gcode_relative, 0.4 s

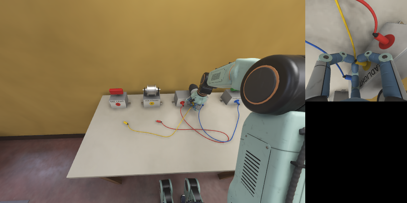R 525 -98 39, 18 1 -98, 98 0 18, 9, tips 0 -13 130, 11 4 132, -12 4 132. Base. Head -2 46. Camera 65 207 582, 69 -3 -72, -4 -100 0

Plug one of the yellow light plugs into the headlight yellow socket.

G91 G1 X7.3 Y0.9 Z-0.8 A0.0 B0.0 C0.0 S0.0
